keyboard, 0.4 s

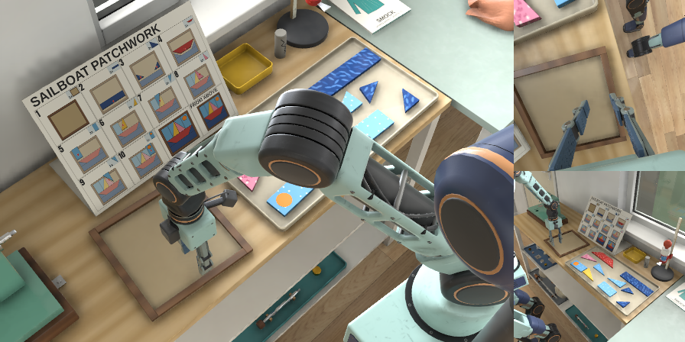R -133 1118 552, 0 100 0, 62 0 -78, 48. Base. Camera 1177, -1 83 56, 100 1 0

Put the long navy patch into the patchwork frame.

> d17 r11 w26 z18
